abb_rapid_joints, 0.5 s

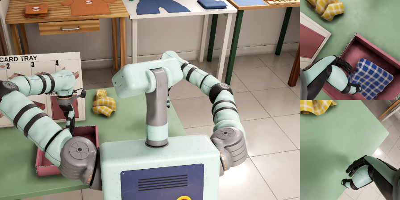R joints 98 40 -61 59 134 -130 86, 602 -141 64, -71 -2 -70, 70 1 -71, 18, tips 13 24 105, 18 55 105, 3 54 106. L joints 126 78 -115 103 149 -98 64, 449 280 79, -79 8 -61, -60 6 79, 46, tips 13 -10 105, 17 -69 105, 3 -68 105. Torso joints 126. Base. Camera -636 157 972, 81 -14 -57, -16 -99 3
T_ROB_R: MoveAbsJ [97.5,39.8,-61.1,58.8,134.5,-130.2,85.8], vmax, fine, tool0;
T_ROB_R: g_MoveTo 17.6;
T_ROB_R: Set_thumb [12.9,24.2,104.8];
T_ROB_R: Set_index [17.6,54.7,105.0];
T_ROB_R: Set_middle [3.3,53.9,105.6];
T_ROB_L: MoveAbsJ [126.2,77.8,-115.5,103.5,149.1,-98.1,63.5], vmax, fine, tool0;
T_ROB_L: g_MoveTo 45.6;
T_ROB_L: Set_thumb [12.6,-10.4,104.7];
T_ROB_L: Set_index [17.5,-68.9,105.3];
T_ROB_L: Set_middle [3.3,-68.4,105.4];
Set_torso [125.7];
Set_base [0.0,0.0,0.0];

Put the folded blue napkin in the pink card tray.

T_ROB_R: MoveAbsJ [97.5,39.8,-61.1,58.8,134.4,-130.2,85.8], vmax, fine, tool0;
T_ROB_R: g_MoveTo 17.4;
T_ROB_R: Set_thumb [12.5,24.2,104.3];
T_ROB_R: Set_index [17.3,55.3,105.1];
T_ROB_R: Set_middle [3.3,53.8,105.7];
T_ROB_L: MoveAbsJ [125.8,84.3,-109.3,112.1,138.4,-91.8,53.1], vmax, fine, tool0;
T_ROB_L: g_MoveTo 50.2;
T_ROB_L: Set_thumb [12.7,-7.7,104.6];
T_ROB_L: Set_index [17.4,-71.1,105.2];
T_ROB_L: Set_middle [3.4,-70.2,105.3];
